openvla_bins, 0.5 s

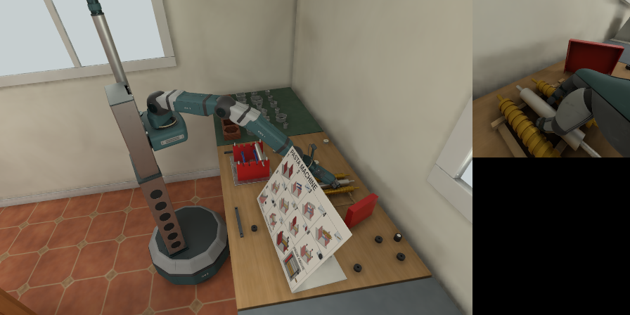R 439 115 1153, 59 41 69, 51 47 -72, 18, tips 15 23 124, 15 70 125, 7 44 74. Base. Camera 865, -8 -78 -62

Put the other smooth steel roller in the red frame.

128 130 130 128 128 128 51 128 128 128 127 130 128 128 128 128 128 128 128
